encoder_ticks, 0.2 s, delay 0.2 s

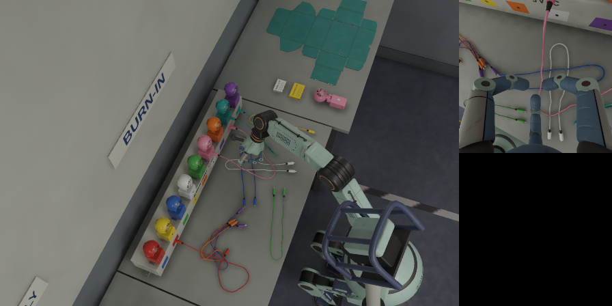R joints 23 20 71 30 74 74, 578 -116 120, 23 34 -91, -20 -90 -38, 24, tips 0 -20 133, 17 10 132, -17 10 132. Torso joints 53. Base. Camera 211 709 1868, 22 -42 -88, -92 -40 -4
2314,2270,2851,2390,2894,2891,24,0,-20,133,17,10,132,-17,10,132,53,0,0,2048

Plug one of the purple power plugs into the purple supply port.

2266,2266,2846,2319,2902,2764,25,0,-20,133,18,11,132,-18,11,132,53,0,0,2048
